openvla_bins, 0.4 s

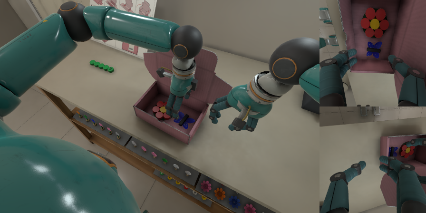R 183 43 463, -14 48 87, -83 -54 17, 31, tips 0 -25 146, 12 23 147, -12 23 147. L 71 -6 560, 5 58 81, 55 -70 46, 74, tips 0 46 145, 12 -45 147, -12 -45 147. Base. Camera 1320, -4 -58 -81

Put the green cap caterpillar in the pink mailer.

128 128 128 128 128 128 64 128 128 128 128 128 128 128 128 128 60 97 147 128 128 126 151 128 128 128 128 128 128 128 128 128 128 128 128
